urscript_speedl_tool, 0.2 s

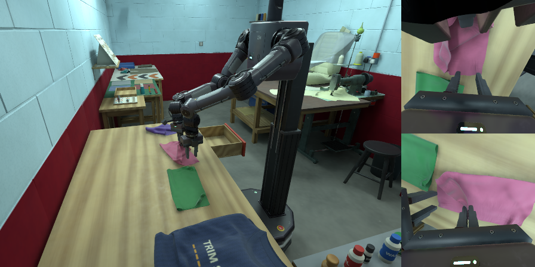R -110 592 1135, 11 98 -18, -65 21 73, 2. L -49 614 1041, -2 100 5, 90 0 44, 36. Base. Camera 1463, 0 42 91, 100 0 0

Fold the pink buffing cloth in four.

speedl(in_tool([0.000, 0.000, 0.000, 0.00, 0.00, 0.00]), a=5) # right
rq_move(255) # right
speedl(in_tool([0.013, 0.024, 0.069, -0.01, -0.07, 0.03]), a=5) # left
rq_move(171) # left
set_base([0.000, 0.000, 0.00])
